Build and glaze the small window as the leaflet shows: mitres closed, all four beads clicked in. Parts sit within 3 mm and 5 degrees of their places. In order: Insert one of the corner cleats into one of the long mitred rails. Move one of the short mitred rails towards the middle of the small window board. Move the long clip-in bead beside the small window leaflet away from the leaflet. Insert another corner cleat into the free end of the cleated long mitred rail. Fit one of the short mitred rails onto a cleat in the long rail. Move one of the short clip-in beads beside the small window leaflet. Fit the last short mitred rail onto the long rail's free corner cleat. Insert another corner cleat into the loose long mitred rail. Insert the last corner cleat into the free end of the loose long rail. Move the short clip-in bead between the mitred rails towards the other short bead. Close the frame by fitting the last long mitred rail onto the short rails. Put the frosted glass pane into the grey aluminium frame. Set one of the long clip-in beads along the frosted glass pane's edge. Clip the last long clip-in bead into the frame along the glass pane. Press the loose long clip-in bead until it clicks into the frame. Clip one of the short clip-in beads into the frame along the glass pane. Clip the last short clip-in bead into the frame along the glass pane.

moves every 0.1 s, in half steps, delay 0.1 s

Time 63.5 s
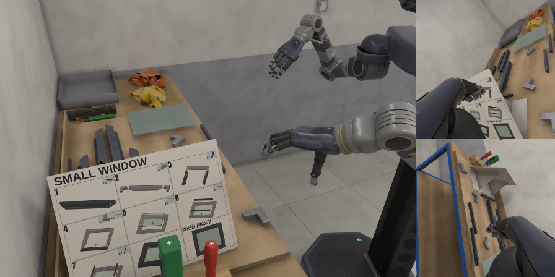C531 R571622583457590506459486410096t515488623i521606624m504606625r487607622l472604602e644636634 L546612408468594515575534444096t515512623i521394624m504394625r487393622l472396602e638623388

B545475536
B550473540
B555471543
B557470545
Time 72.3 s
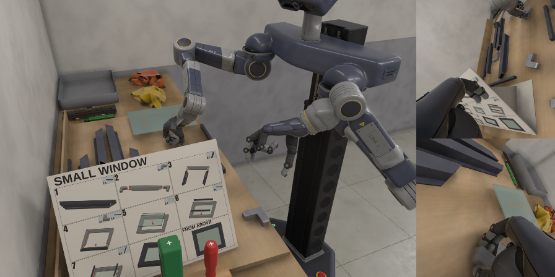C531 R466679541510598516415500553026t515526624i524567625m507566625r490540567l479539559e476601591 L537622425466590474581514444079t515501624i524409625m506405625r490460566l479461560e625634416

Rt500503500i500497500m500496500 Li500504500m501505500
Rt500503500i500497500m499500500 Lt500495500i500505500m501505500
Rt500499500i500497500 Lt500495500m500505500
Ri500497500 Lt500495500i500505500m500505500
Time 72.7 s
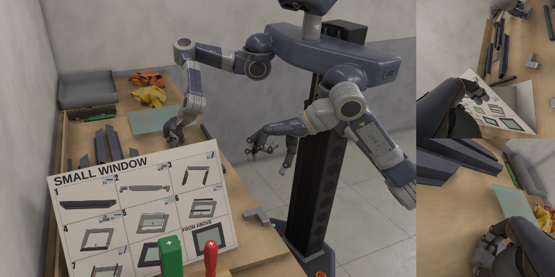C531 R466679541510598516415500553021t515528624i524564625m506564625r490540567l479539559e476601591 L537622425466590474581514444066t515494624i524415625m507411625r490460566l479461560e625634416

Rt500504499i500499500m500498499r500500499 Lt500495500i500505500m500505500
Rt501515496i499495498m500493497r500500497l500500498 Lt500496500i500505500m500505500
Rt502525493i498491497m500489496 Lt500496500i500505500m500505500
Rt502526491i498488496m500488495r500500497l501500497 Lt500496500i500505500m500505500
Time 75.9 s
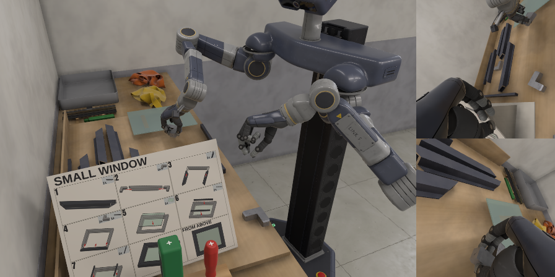C531 R464666541507598518407500538017t515530624i523563625m506563625r490543556l478542551e479592595 L527625444466592481584521451004t515463624i524443625m506443625r490459566l479461559e619632413

R465488505500430500500e529526578 L432518593515492506500e412476479
R467490504500430500500e538514580 L424520587514494504500
R468490506501430502500e545500572 L416522578514494504500
R468490506500428503500e552498571 L412524569512492505500
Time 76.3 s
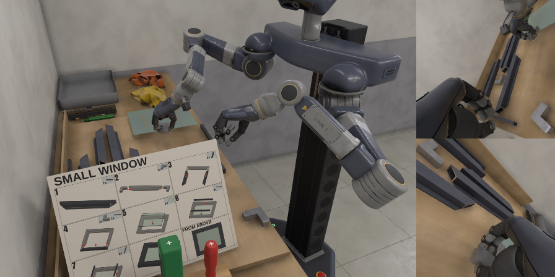C531 R456664542497598520401500486017t515530624i523563625m506563625r490543556l478542551e485596611 L510629464464593489586528458004t515463624i524443625m506443625r490459566l479461559e600626408

R467494504498428501500e552500566 L409526563511492507500
R468496506500430500500e546502552 L408526561511494507500
R468498506498432501500e539504540 L411528556509496505500
R470498504498436501500e527502527 L413530549509494505500
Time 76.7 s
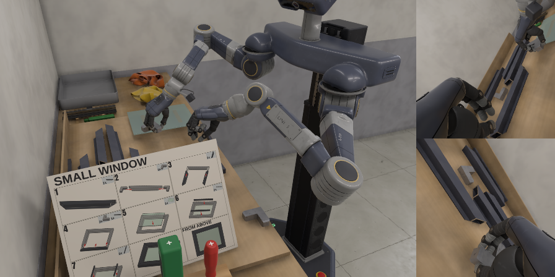C531 R448663543487598516422500437017t515530624i523563625m506563625r490543556l478542551e495595625 L489635478462592495587534465004t515463624i524443625m506443625r490459566l479461559e576626411

R473500505498440501500 L416532539509494505500
R473500505498442501500 L419536528508494506500
R470500504500442503500 L420540523509494508500
R469502503500438503500 L416546515511494507500
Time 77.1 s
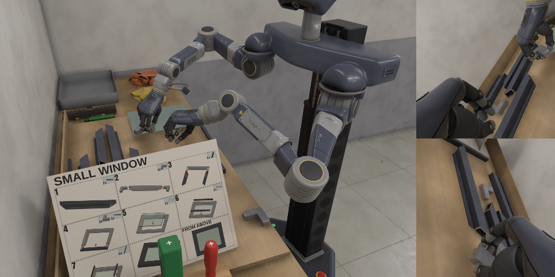C531 R440663544480598507463499407017t515530624i523563625m506563625r490543556l478542551e499602630 L468644488458591501587541472004t515463624i524443625m506443625r490459566l479461559e559634421

R470506504498434501500e477596482 L410552508511494507500
R468508506498430501500e470584468 L404556504512494508500
R467512504500430503500e456550451 L405562502512494508500
R473528502500442503500e462534451 L421568499509494508500
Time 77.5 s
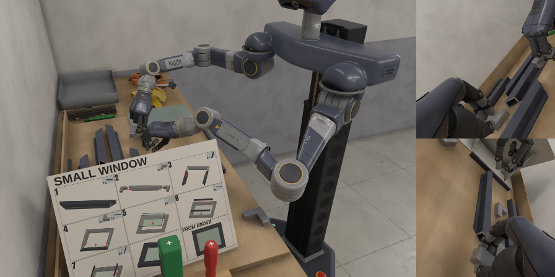C531 R433664544479598496508497400017t515530624i523563625m506563625r490543556l478542551e496616627 L449654490454589506586546478004t515463624i524443625m506443625r490459566l479461559e553639428

R482542500500456503500e467532454 L441568495508494506500
R493546501501476502500e484526472 L468560496
R500542500e492520484 L491550495
R503524500 L500528494
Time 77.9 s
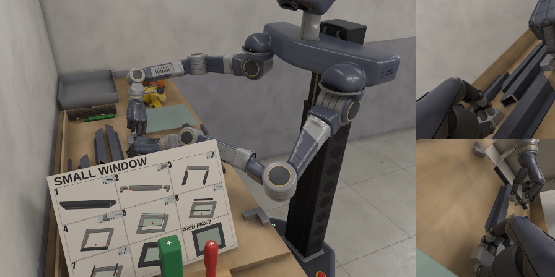C531 R429674544480598490534497406017t515530624i523563625m506563625r490543556l478542551e489623618 L438668490452587509585549483004t515463624i524443625m506443625r490459566l479461559e550646436

hold
hold
hold
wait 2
L505498496
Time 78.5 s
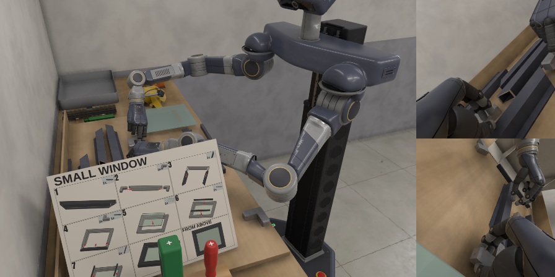C531 R429676544480598490534498406017t515530624i523563625m506563625r490543556l478542551e489625617 L438671490451587509585550483004t515463624i524443625m506443625r490459566l479461559e550648437

R503494497
Rt500524492i499488496m500486494
hold
R504498499
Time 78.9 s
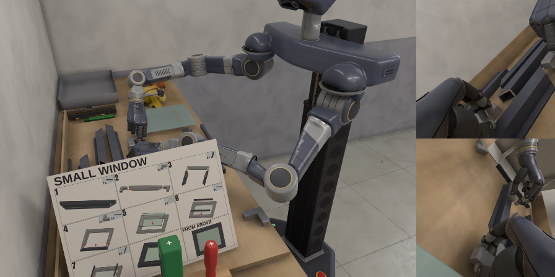C531 R429676544480598491534498406017t514530624i523563625m506563625r490543556l478542551e489624617 L438671489451587509585550483004t515463624i524443625m506443625r490459566l479461559e551648436

hold
Rt502525491i499490496 L503502497
L502508499
R503502497500502500500 L503512500
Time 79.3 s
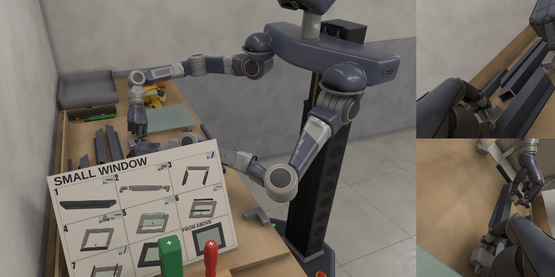C531 R429676544480598491534498406017t513530624i524562625m507563625r490543556l478542551e489624617 L438671489451587509585550483004t515463624i524443625m506443625r490459566l479461559e551648436

R503508497503508497500 L503512500
R505510493503510497500t504525491i498491497m498486493 L503510500
R505506488502506499500 Lt500503501
R506502485 L502508499t500504502
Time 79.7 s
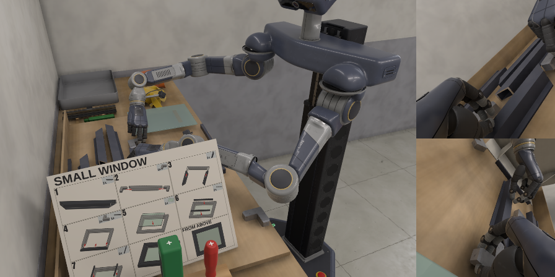C531 R430678543481598493529499404017t514530624i524562625m506563625r490543556l478542551e489625617 L438672489451587509585550483001t515459623i524443625m506443625r490459566l479461559e551649437

R507498484 Lt500505502
R507498484 Lt500507502
R507496481i498490497m500488495
R504496483 Lt501509502
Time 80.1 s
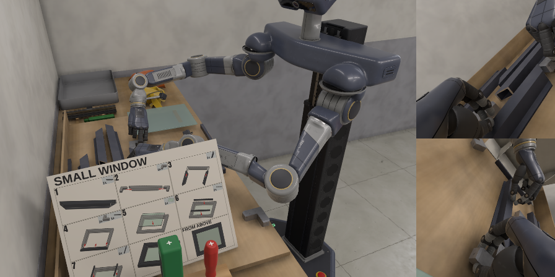C531 R431678540481598493529499404017t517529625i524562625m505561624r490543556l478542551e489625616 L438673489451587509585550483000t514458623i524443625m506443625r490459566l479461559e551649437

Lt501509503
R500498497 Lt501510503
Lt500511503
Lt500512503
R502496496501498502500 Lt500513503
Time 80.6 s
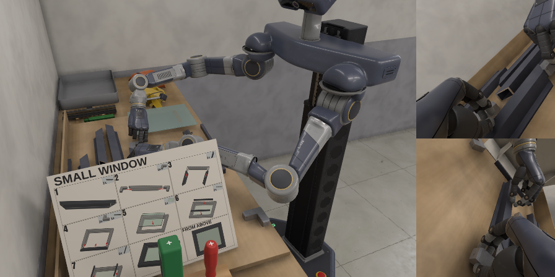C531 R432678539481598493529499404018t516529624i523562625m506562625r490543556l478542551e489625616 L438672489451586509585550483000t515459624i524443625m506443625r490459566l479461559e551649437

R501496492505494503500
R504496483508494504500t500526490 Lt500514503
R508498475e490488488
R511498473e490492488 Lt500515503
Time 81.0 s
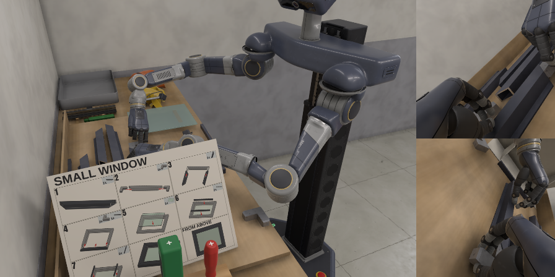C531 R432678537480598496532503405017t516529624i523562625m506562625r490543556l478542551e487624614 L438672489450586509585550483001t515460624i524443625m506443625r490459566l479461559e551649437

R511498475e490496488
R508498478 Lt500516503
R509498479
R509498479 Lt500516503
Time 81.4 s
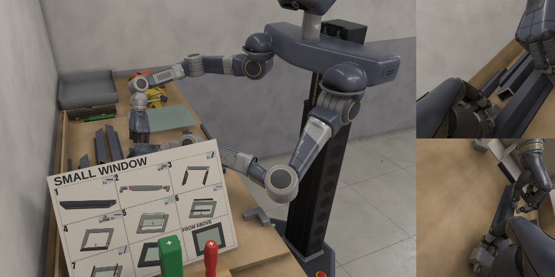C531 R434678532480598496532503405017t515529624i523562625m506562625r490543556l478542551e486623612 L438672489450586509585550483002t515460624i524443625m506443625r490459566l479461559e551650437

R509498477 Lt500517503
R507496481
hold
Lt500517503
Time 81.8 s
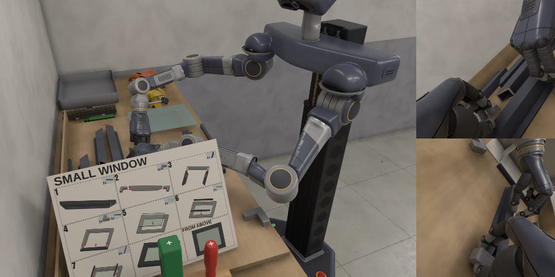C531 R435678528480598496532503405018t515529624i523562625m506562625r490543556l478542551e485623611 L438672489450586509585551483002t515461624i524443625m506443625r490459566l479461559e551650437

hold
Lt501517503
Rt500513496i500495498m500494497
Rt500501500i500499500m500499500 Lt501518503
Rt500499500i500502500m500502500
R502498499t500498500i500503500m500503500
Rt500497500i500504500m500504500
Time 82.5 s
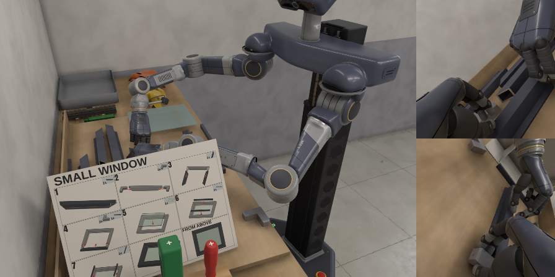C531 R435678528480598496532503405022t516527625i524563625m506563625r490543556l478542551e485623611 L438672489450586509585551483004t515462624i524443625m506443625r490459566l479461559e551649437

Rt500493499i500508500m500508500r500499502l500499501
Rt499492499i500509500m500509500r500498506l501497503 Lt500518502
Rm500508500r500499504l501498505
Rt500497500i500504500r500497504
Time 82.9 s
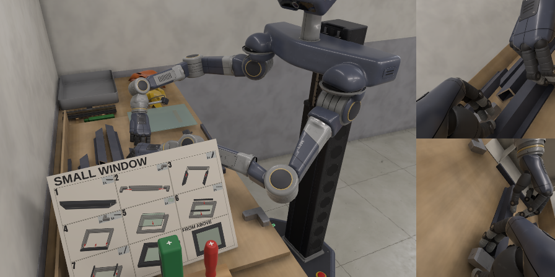C531 R435678528480598496532503405037t515520624i524572625m506572625r490541559l478540553e485623611 L438672489450586509585551483004t515463624i524443625m506443625r490459566l479461559e551649437

Rr500499505l500500502 Lt500517503
Rl500501503
Lt500516503
Rt500501500r500500502l500500503 Lt500515503
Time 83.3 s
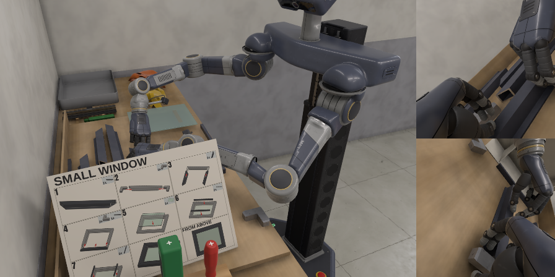C531 R435678528480598496532503405042t515518624i524575625m506575625r490540564l478540557e485623611 L438672489450586509585551483005t515464624i524443625m506443625r490459566l479461559e551649437

hold
Rr500500501 Lt500514503
R502484499 L507496499
R502460499 L509468498t500513504
R503444500e494468500 L522438495499500498500e496464477
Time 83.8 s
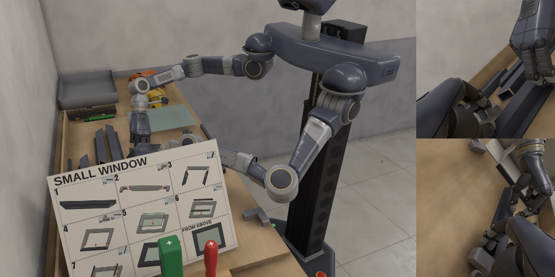C531 R435677528480598496532503405041t515519624i524575625m506575625r490540566l478539559e485623611 L438671489451587509585550483008t515466625i524443625m506443625r490459566l479461559e551649437

R506442500e494466500 L545416491495502497500t500495500
R504456499e496476498 L562410487492504496500t500488498
R504480499 L569410486491506495500t500488497
L572410487492506494500
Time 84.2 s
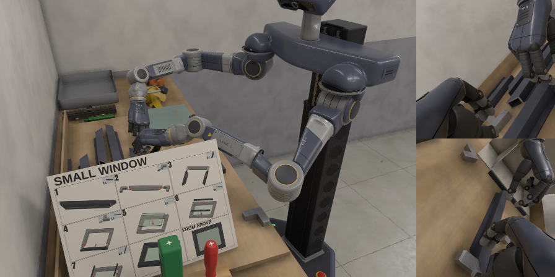C531 R435666528479598496532503405041t515519624i524575625m506575625r490540566l478539559e484616612 L446655487452588507586548480012t515470627i524443625m506443625r490459566l479461559e552641429

L574410485492504494500
L575412484491504495500t500499500e517438465
L578416481489506493500e522432464
L583422475489506493500e533440462
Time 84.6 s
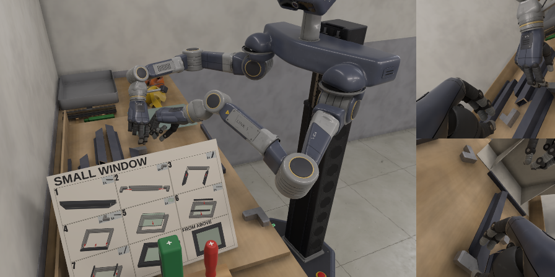C531 R435665528480598496532503405041t515519624i524575625m506575625r490540566l478539559e484616612 L462636484456590502587543475005t515463624i524443625m506443625r490459566l479461559e556629421

L585430465489506493500e543450464
L589440457489506493500e556462464
L593452449491506495500e570472465
L595460442491506495500
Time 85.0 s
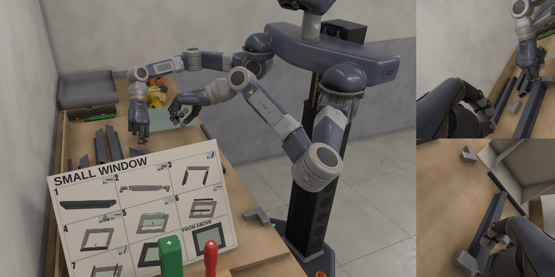C531 R435665528480598496532503405041t515519624i524575625m506575625r490540566l478539559e484616612 L483619476460592496587536467004t515463625i524443625m506443625r490459566l479461559e571616411

L595466439489506493500
L592470439488506495500
L592474436488506495500
L590486430488508495500e590520492
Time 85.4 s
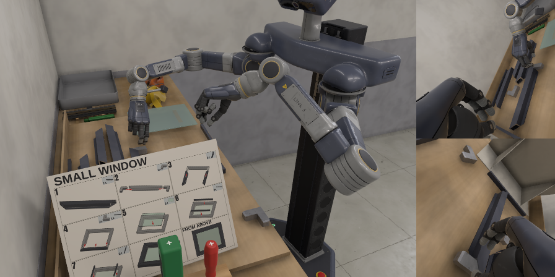C531 R435665528480598496532503405041t515519624i524575625m506575625r490540566l478539559e484616611 L504613462463592489587530460004t515463625i524443625m506443625r490459566l479461559e589617406

L585498424488508495500e591534500
L578512419486508496500e586548509
L570526415486510496500e578558518
L563534413486510496500
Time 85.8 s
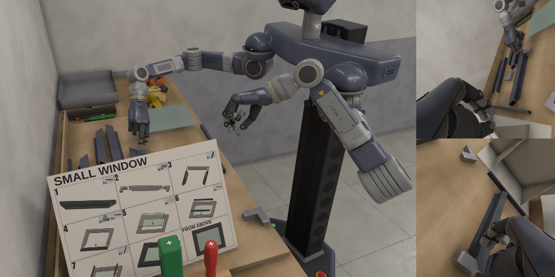C531 R435665528480598496532503405041t515519624i524575625m506575625r490540566l478539559e484616611 L520613448464592483585524453004t515463625i524443625m506443625r490459566l479461559e604624407

L560538413486508496500
L554536424486506496500
L541526443489506496500
L526516465493504498500e522512513
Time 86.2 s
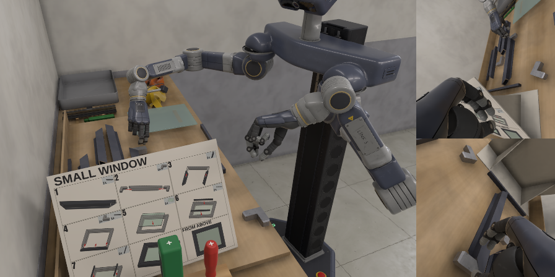C531 R435665528480598496532503405041t515519624i524575625m506575625r490540566l478539559e484616611 L535622428466591475582516445004t515463625i524443625m506443625r490459566l479461559e619639415

L511506485
hold
hold
hold
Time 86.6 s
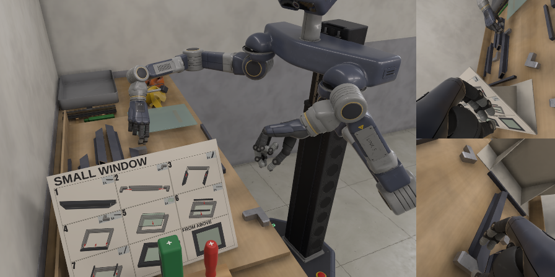C531 R435665528480598496532503405041t515519624i524575625m506575625r490540566l478539559e484616611 L537623424466590474581515444004t515463625i524443625m506443625r490459566l479461559e621639416

hold
L503500503
R503500503 L501500504
hold
hold
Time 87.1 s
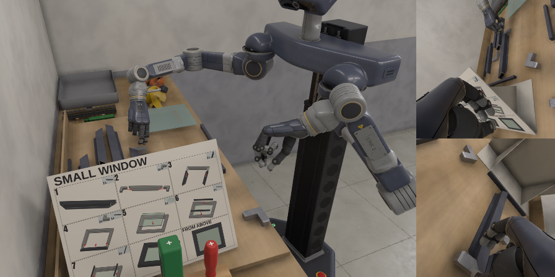C531 R435665528480598496532503405041t515519624i524575625m506575625r490540566l478539559e484616611 L537623424466590474581515444004t515463625i524443625m506443625r490459566l479461559e621639416

hold
Re498514494
Re499538490
Re501554486
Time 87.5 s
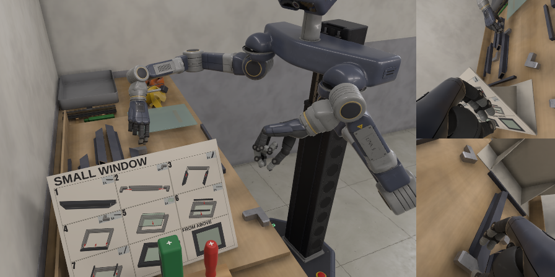C531 R435665528480598496532503405041t515519624i524575625m506575625r490540566l478539559e484617611 L537623425466590474581515444004t515463625i524443625m506443625r490459566l479461559e621639416

Re500554482
Re502556477
Re502552475
Re502544475
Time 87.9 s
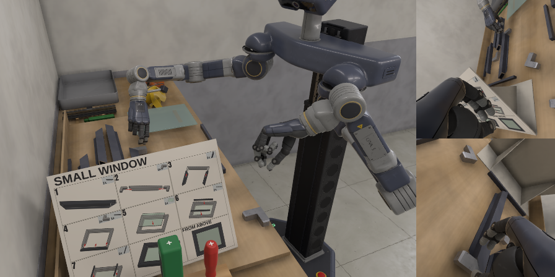C531 R435665528480598496532503405041t515519624i524575625m506575625r490540566l478539559e485632607 L537623425466590474581515444004t515463625i524443625m506443625r490459566l479461559e621639416

hold
hold
R501498502
hold
hold
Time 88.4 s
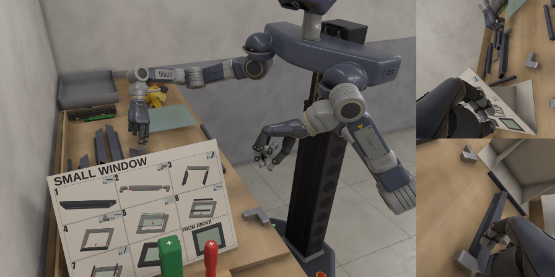C531 R435665528480598496532503405041t515519624i524575625m506575625r490540566l478539559e486635605 L537623425466590474581515444004t515463625i524443625m506443625r490459566l479461559e621639416

R484494503502516499500t500502500
R467490504503536497500t500506500i500498500m500498500r500500499l501500499
R453486506504552499500t500502500i500500501m500499500r500501500l501500500
R441484508506562498500t499499500
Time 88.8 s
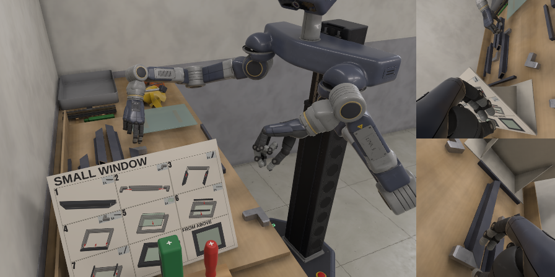C531 R430664529481598502514505401037t516522624i524574625m506574625r490540566l479539559e485634605 L537623425466590474581515444004t515463625i524443625m506443625r490459566l479461559e621639416

R437486509506566498500i500501500
R438492507506566498500
R437496509505568496500t500499500e479466475
R435500507505568496500
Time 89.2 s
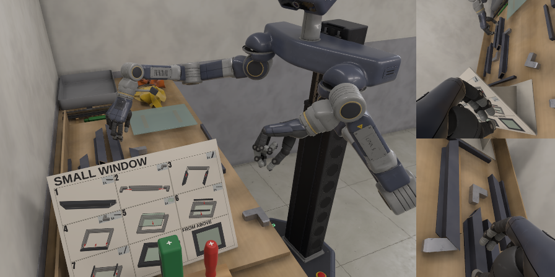C531 R416662530488598515465510407039t515520624i524574625m506574625r490541566l479539559e482629602 L537623425466590474581515444004t515463625i524443625m506443625r490459566l479461559e621639416

R434504508505566496500
R435510510502566496500
R435514510502566496500
R441516510502564496500
